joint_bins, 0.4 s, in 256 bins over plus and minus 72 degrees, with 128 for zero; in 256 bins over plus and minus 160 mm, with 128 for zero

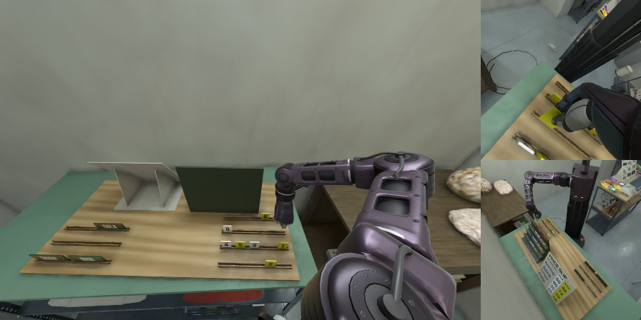R joints 90 87 -119 109 99 -74 -125, 291 -384 124, 22 -17 -96, -76 59 -28, 0, tips 13 33 105, 20 46 106, 5 45 105, -8 34 51, -17 33 46. Torso joints 789. Base. Camera 118 -55 682, 63 -46 -63, -59 -81 0

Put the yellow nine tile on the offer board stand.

128 130 129 132 123 129 131 0 128 128 128 128 128 128 128 128 128 128 128 126 128 129 126 128 128 128 128
